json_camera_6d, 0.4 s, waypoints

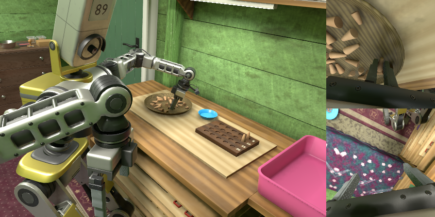R -102 166 523, -6 90 43, 23 -41 88, 110. L 50 -10 1387, -41 81 43, -12 42 -90, 15. Base. Camera 636, 6 -90 -43
{"right": {"position": [-0.102, 0.166, 0.523], "rotation": [-0.971, -0.154, 0.183, 0.232, -0.410, 0.882], "gripper": 0.110}, "left": {"position": [0.050, -0.010, 1.387], "rotation": [0.906, 0.418, 0.072, -0.122, 0.418, -0.900], "gripper": 0.015}, "base": [0.000, 0.000, 0.000]}

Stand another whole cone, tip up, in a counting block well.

{"right": {"position": [-0.101, 0.166, 0.523], "rotation": [-0.971, -0.154, 0.183, 0.232, -0.410, 0.882], "gripper": 0.110}, "left": {"position": [0.112, -0.008, 1.322], "rotation": [0.927, 0.306, -0.216, -0.274, 0.158, -0.949], "gripper": 0.011}, "base": [0.000, 0.000, 0.000]}
